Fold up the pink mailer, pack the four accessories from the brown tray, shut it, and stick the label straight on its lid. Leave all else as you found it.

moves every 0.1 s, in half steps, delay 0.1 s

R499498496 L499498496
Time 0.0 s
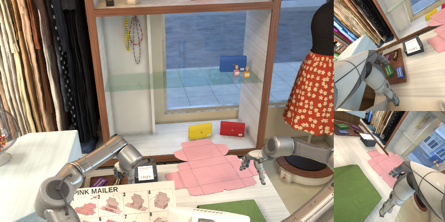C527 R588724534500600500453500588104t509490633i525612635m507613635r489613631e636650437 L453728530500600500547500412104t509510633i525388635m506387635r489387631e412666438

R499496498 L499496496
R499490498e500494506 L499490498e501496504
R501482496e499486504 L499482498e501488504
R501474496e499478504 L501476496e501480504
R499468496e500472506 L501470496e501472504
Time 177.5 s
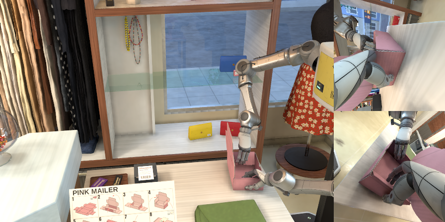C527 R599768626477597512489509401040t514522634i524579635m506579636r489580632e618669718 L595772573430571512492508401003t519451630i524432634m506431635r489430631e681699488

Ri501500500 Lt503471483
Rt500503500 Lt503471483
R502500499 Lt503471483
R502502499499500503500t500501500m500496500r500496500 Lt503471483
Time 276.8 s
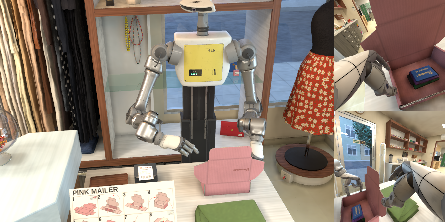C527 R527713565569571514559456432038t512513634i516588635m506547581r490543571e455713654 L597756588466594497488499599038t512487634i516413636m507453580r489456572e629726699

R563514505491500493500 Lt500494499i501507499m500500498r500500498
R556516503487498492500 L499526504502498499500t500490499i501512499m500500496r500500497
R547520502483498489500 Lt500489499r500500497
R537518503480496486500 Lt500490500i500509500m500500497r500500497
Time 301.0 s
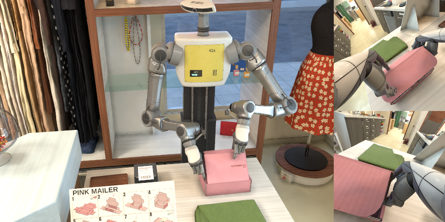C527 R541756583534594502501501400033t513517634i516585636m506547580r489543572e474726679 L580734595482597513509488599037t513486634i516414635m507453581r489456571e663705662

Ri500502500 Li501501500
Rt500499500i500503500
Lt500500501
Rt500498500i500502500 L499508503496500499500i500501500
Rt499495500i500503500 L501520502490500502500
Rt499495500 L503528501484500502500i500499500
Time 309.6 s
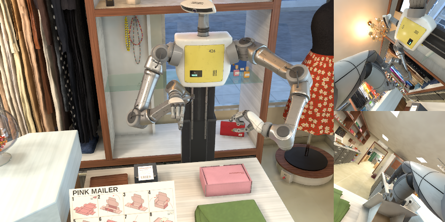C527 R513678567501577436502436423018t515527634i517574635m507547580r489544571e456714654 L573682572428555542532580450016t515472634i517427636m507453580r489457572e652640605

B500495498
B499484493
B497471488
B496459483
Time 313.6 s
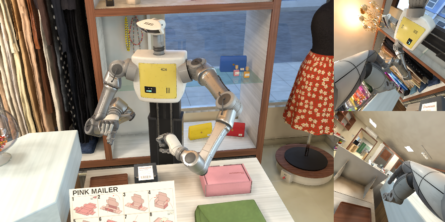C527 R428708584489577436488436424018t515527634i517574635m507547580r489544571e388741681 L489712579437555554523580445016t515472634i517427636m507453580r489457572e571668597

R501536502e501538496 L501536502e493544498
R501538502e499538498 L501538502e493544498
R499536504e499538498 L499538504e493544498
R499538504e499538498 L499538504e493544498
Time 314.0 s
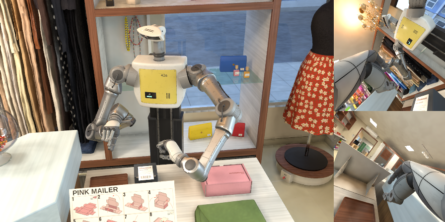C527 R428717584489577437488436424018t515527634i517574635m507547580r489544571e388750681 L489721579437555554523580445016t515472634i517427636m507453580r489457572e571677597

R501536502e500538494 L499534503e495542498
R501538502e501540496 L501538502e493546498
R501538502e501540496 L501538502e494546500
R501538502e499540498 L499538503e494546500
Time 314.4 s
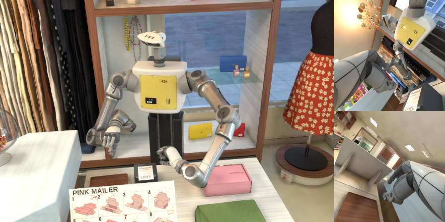C527 R428726584489577437488436424018t515527634i517574635m507547580r489544571e388759681 L489730579437555554523580445016t515472634i517427636m507453580r489457572e571686597

R499538503e499538498 L499536503e493544498
R499540503e500540500 L501540504e493544498
R501538502e499540498 L501540504e496544499
R501534502e500538494 L501534502e496542499
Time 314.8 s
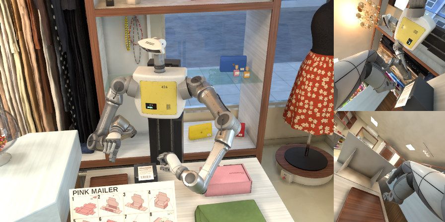C527 R428735584489577437488436424018t515527634i517574635m507547580r489544571e388768681 L489739579437555554523580445016t515472634i517427636m507453580r489457572e571694597

R501528502e498536490 L499528503e497538499
R499520503e498528490 L499520503e497530499
R499510503e500514494 L501510502
hold
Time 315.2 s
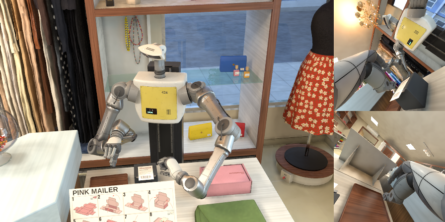C527 R428741584489577437488436424018t515527634i517574635m507547580r489544571e388776680 L489745579437555554523580445016t515472634i517427636m507453580r489457572e571702597

hold
hold
R501500502
hold
L490504502
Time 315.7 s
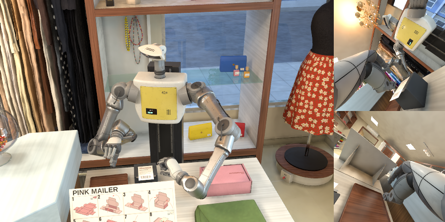C527 R428741584489577437488436424018t515527634i517574635m507547580r489544571e388776679 L489745579437555554523580445016t515472634i517427636m507453580r489457572e571702597

L470514498
L452524496
L447528494
L449526493
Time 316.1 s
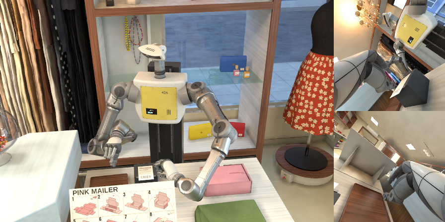C527 R428741584489577437488436424018t515527634i517574635m507547580r489544571e388776679 L483748578437555555523581445016t515472634i517427636m507453580r489457572e566706596

L449526495
L456526497
L471526502
L486524507
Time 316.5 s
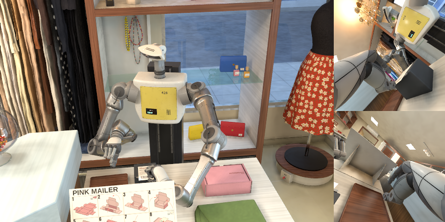C527 R428741584489577437488436424018t515527634i517574635m507547580r489544571e388776679 L472754576437555555523581445016t515472634i517427636m507453580r489457572e554713595

L495520510
L500510513
L500502517
L501498515
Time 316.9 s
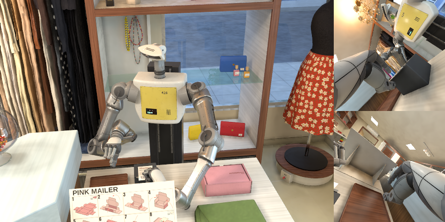C527 R428741584489577437488436424018t515527634i517574635m507547580r489544571e388776679 L470758578437555555523581445016t515472634i517427636m507453580r489457572e552716596

L501496508
hold
hold
hold
hold
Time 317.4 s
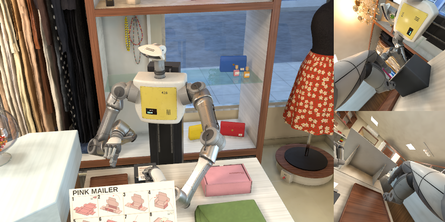C527 R428741584489577437488436424018t515527634i517574635m507547580r489544571e388776679 L470758579437555554523580445016t515472634i517427636m507453580r489457572e554715596

L501498504
L500498506
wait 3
Lt501496500i500503500
Lt501494500i500505500
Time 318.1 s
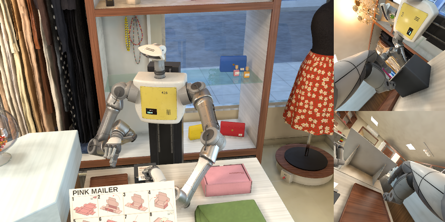C527 R428741584489577437488436424018t515527634i517574635m507547580r489544571e388776679 L470758580437555554523580445016t515472634i517427636m507453580r489457572e554715596

Li500505500
Lt501495500i500506500
Lt501496500i500505500
Lt501496500i501506500
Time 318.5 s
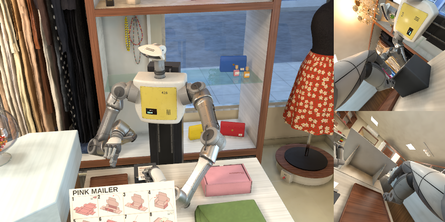C527 R428741584489577437488436424018t515527634i517574635m507547580r489544571e388776679 L470758580437555554523580445006t516465634i517433636m507453580r489457572e554715596

Lt501496500i501506500
Lt501496500i501506500
Lt501496500i501506500
Lt501496500i501506500
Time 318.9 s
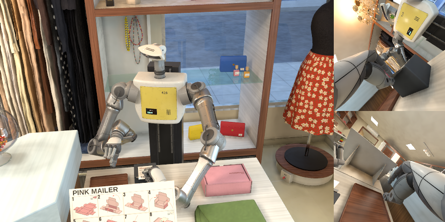C527 R428741584489577437488436424018t515527634i517574635m507547580r489544571e388776679 L470758580437555554523580445000t517460634i518440636m507453580r489457572e554715596

Lt501496500i500503500
Lt500497499i500505498
Lt501490496i502511495m500500497r500500497
Lt501485494i503518493
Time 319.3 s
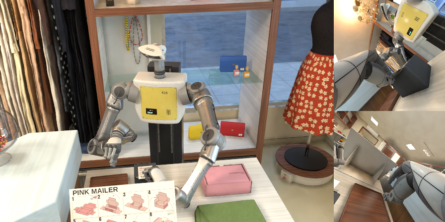C527 R428741584489577437488436424018t515527634i517574635m507547580r489544571e388776679 L470758580437555554523581445000t517458634i518442636m507453580r489457571e554715596

Lt501484494i503519492m500500496r500500497
Lt501485494m500500497r500500497
L503500501500500500500t501486494m500500497r500500497
L503500501t501487495m500500497r500500497
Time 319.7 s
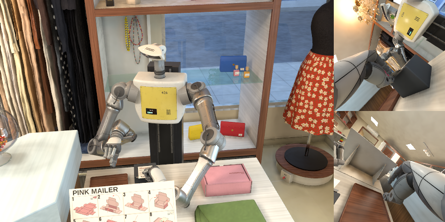C527 R428741584490577436488436424018t515527634i517574635m507547580r489544571e388776679 L469758580437555555523581446000t518456633i521443636m507453575r489456567e554715596

Lt501487495m500500497r500500497
L504498501t501487495m500500497r500499497
Lt501487495m500500497r500499497
L504498501t502487495m500500497
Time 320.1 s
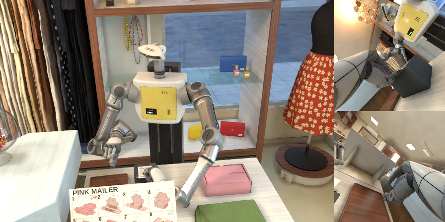C527 R428741584490577436488436424018t515527634i517574635m507547580r489544571e388776679 L469757580437555555523581446000t518456633i521443636m507453571r489456563e554715596

Lt502487495m500499497r500499498
L504496499
hold
Lr500499499
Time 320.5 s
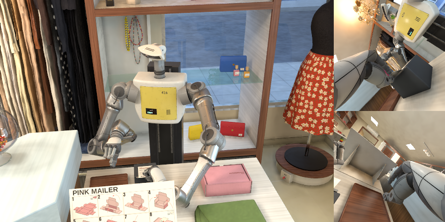C527 R428741584490577436488436424018t515527634i517574635m507547580r489544571e388776679 L469757580437555555523581446000t518456633i522443636m507452568r489455561e554715596

hold
hold
L505488502500500500500e499490496
L506478504503500501500
L504472505504500501500
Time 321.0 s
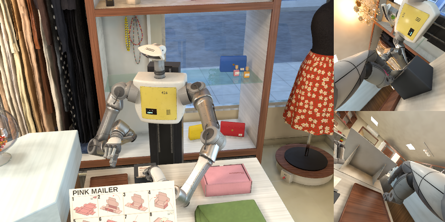C527 R428741584490577437488436424018t515527634i517574635m507547580r489544571e388776679 L469756580437554555523581446000t518456633i522444636m507452568r489454560e554714595

L503468508506500500500
L501464515507500502500
L500460517507500502500t504488496
L504458518509498501500t504488496i499517492
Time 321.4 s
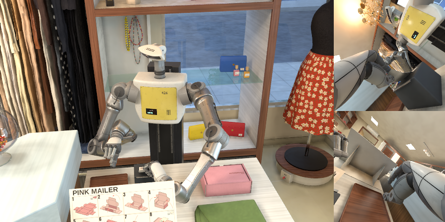C527 R428741584490577436488436424018t515527634i517574635m507547580r489544571e388777679 L470749582436551557522584450000t518455633i522445635m507452568r489454560e557710595

L512456517509494501500t504488496
L532458512509488501500t504488496
L550462508510480503500t505488496i497517492e578474516
L561466504510476503500t505488495
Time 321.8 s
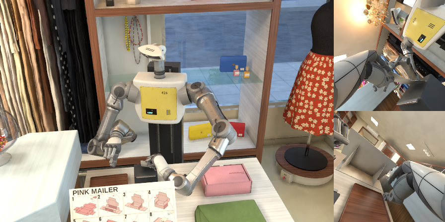C527 R428741584490577436488436424018t515527634i517574635m507547580r489544571e388777679 L474740584432547556525587457000t518455633i525447635m507452568r489454560e567705596

L559470504508476504500t506487495i498517492
L537482502505486502500t507485494i503513494
L511494502503496501500t506485494
L498498501t506485494i501514494
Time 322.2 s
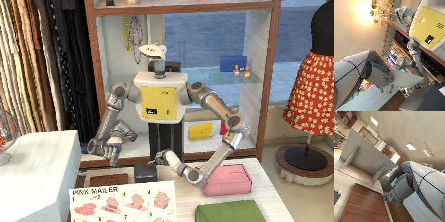C527 R429741584489576436488436424018t515527634i517574635m507547580r489544571e388776679 L484735584424544548529589465000t517456633i520446635m507452568r489454560e584700601

Lt506486495
Lt506486495
Lt507486495i503514494
R501496502 L501496504t507486495
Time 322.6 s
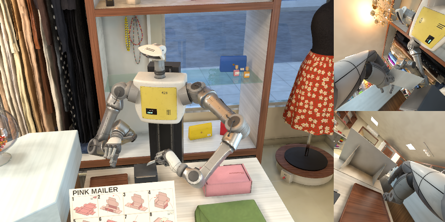C527 R428741584489577437488436424018t515527634i517574635m507547580r489544571e388776679 L483735584424543549529589465000t517456633i518445635m507452568r489454560e584701601

R501488502e499488498 L499488503t506486495e496492499
R499478503e498476501 L499478503t506486495i501515494e495480498
R499468504e499466503 L499468503t507486495i501515493e495470498
R499458504e499460498 L501458502t507486495e496464499
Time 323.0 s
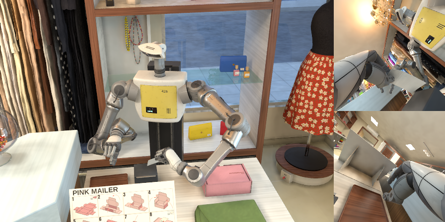C527 R428738584489577437488436424018t515527634i517574635m507547580r489544571e388774679 L483731584424543549529589465000t517456633i518445635m507452568r489454560e584698601

R501448502e501456491 L501450502t507486495i502514494e497456499
R500448500e500456489 L501448502t507486495i499516493e497456499
R499452503e502458493 L499452503t507486495e497460499
R499460503e500460500 L499458504t507486495i501515493e497464499
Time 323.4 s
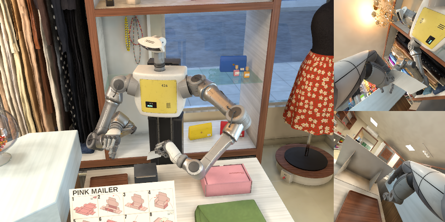C527 R429727584490577436488436424018t515527634i517574635m507547580r489544571e388765678 L484721584424544549529589465000t518456633i520445635m507452568r489454560e584688601

R501460502e500460500 L499460504t507486494e496464499
R499458503e499458498 L499458503t507486494e495462498
R499456503e499458498 L499456503t507486495i499516493e495462498
R499460503e500458500 L499460503t508486495e495462498
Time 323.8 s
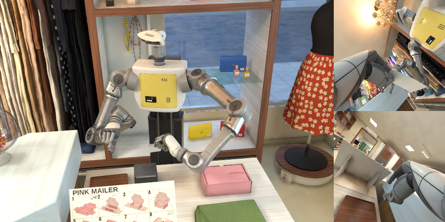C527 R428718584489577437488436424018t515527634i517574635m507547580r489544571e388756678 L483712584424543549529589465000t518456633i522446635m507452568r489454560e584679601

R501460502e500460500 L501460502t508486495i498517492e495462498
R501458502e499460498 L501456502t508487495i496516492e497462499
R501460502e500460500 L499458503t508487495e496464499
R499458503e499458498 L499458504t508486494i501514494e496462499
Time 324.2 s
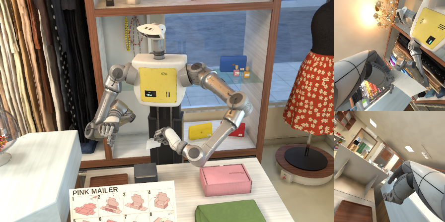C527 R429709584489577436488436424018t515527634i517574635m507547580r489544571e388747678 L484703584424544549529589465000t517457634i518446635m507452568r489454560e584670601

R499458503e499458498 L499458504t508485494i502512495e496462499
R499458504e499458498 L499458503t508485495e495464498
R501460504e500460500 L499460503t508485495e495464498
R501460502e500460500 L501460502t508485494e495464498
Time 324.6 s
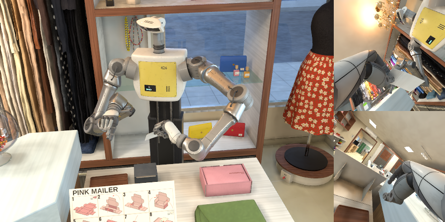C527 R428700584489577437488436424018t515527634i517574635m507547580r489544571e388738678 L483694584424544549529589465000t517456633i518445635m507452568r489454560e584661601

R499460503e500460500 L501460502t508485494i502513494e495464498
R499464503e499462503 L499464503t508485494e495466498
R499472503e499464509 L499472504t508486494e493472498
R499482503e498476507 L499484504t508486495e493484498
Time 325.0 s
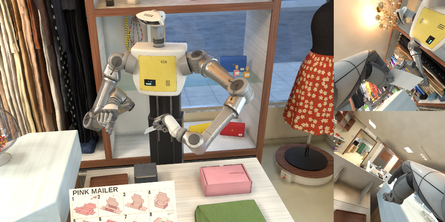C527 R428692584489577437488436424018t515527634i517574635m507547580r489544571e388729678 L483686584424543549529589465000t518456633i518445635m507452568r489454560e584653601

Lt508486495i503514494
R501498502 Lt508486495
L500496500t508486495
Lt507487495i501516494
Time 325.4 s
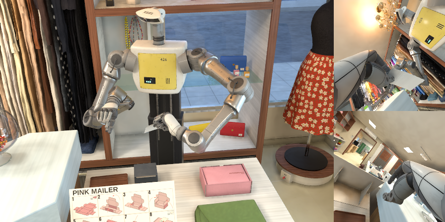C527 R428691584489577437488436424018t515527634i517574635m507547580r489544571e388726680 L483685584424543549529589465000t518456633i520445635m507452568r489454560e584651601

Lt508487495i501516493
Lt508487495 B499502503
Lt508486494i501515493 B497508515
Lt508486494i497516492 B493518532
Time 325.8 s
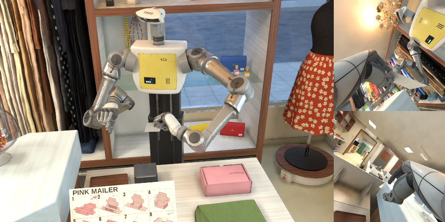C527 R430691584490577436489436424018t515527634i517574635m507547580r489544571e388726679 L485685584424544548530589466000t518456633i525447635m507452568r489454560e585650602

Lt508486495 B489526546
Lt508486495i502513494 B487531555
Lt508486495 B487532557
Lt508486495i501514494 B489528550
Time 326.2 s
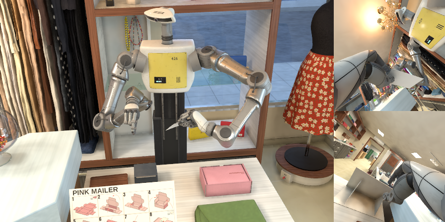C527 R464691580499577436500436423018t515527634i517574635m507547580r489544571e405727669 L518685588418543536534589470000t518456633i520445635m507452568r489454560e610650618

Lt508486495 B492520536
Lt508486495 B496510518
Lt508486494i502514494
Lt508486494
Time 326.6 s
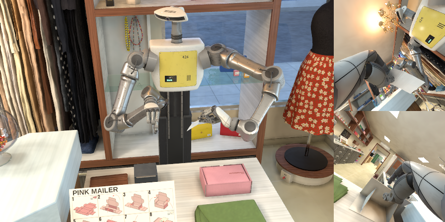C527 R484691580505576436507436424018t515527634i517574635m507547580r489544571e420726663 L537685594415543529536589473000t518456633i518445635m507452568r489454560e630650634

Lt508486495
Lt508486495
Lt508486495
Lt508485495
